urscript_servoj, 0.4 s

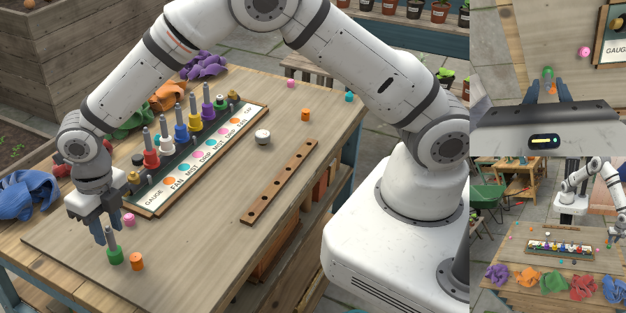R joints -43 44 88 1 48 36, 503 412 93, -1 0 -100, 12 -99 0, 34. Torso joints 537. Base. Camera -104 746 752, 51 -61 -61, -78 -62 -4
servoj([-0.7471, 0.7708, 1.5379, 0.0087, 0.8346, 0.6241])
rq_move(176)
set_torso([0.537])
set_base([0.000, 0.000, 0.0000])

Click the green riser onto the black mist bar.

servoj([-0.7471, 0.7868, 1.5436, 0.0090, 0.8119, 0.6237])
set_base([0.000, 0.000, -0.0003])
